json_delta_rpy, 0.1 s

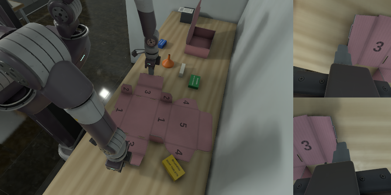R 424 -254 55, 1 -1 -100, 1 -100 1, 0. L 416 256 54, 1 1 -100, 1 -100 -1, 0. Base. Camera 560 -401 714, -15 58 -80, 97 26 0

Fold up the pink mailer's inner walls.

{"right": {"position": {"x": -0.2, "y": 4.8, "z": 4.4}}, "left": {"position": {"x": -0.1, "y": -4.9, "z": 5.4}}}
